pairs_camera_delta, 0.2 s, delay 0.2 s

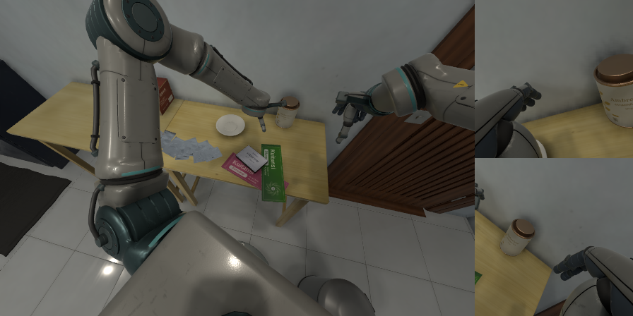R 296 -99 491, 0 54 84, 27 -81 52, 93, tips 15 -10 122, 24 103 119, 6 105 123, -9 32 78, -18 32 71. L 100 -182 727, 23 43 87, 11 88 -46, 93, tips 15 37 105, 21 -130 99, 4 -132 103, -13 -133 100, -32 -124 77. Camera 1371, 0 -54 -84

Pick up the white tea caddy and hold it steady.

R: position x=+0 y=+0 z=+0 rotation rx=-0.1 ry=+0.0 rz=+0.0 thumb thumb_x=+0 thumb_y=+0 thumb_z=+0 index index_x=-1 index_y=+0 index_z=+0 middle middle_x=+0 middle_y=+0 middle_z=+0 ring ring_x=+0 ring_y=+0 ring_z=-1 little little_x=+1 little_y=+0 little_z=+1 | L: position x=+6 y=-3 z=-4 rotation rx=+0.0 ry=-1.3 rz=-7.2 thumb thumb_x=+0 thumb_y=+0 thumb_z=+0 index index_x=+0 index_y=+0 index_z=+0 middle middle_x=+0 middle_y=+0 middle_z=+0 ring ring_x=+0 ring_y=+0 ring_z=+0 little little_x=+0 little_y=+0 little_z=+0
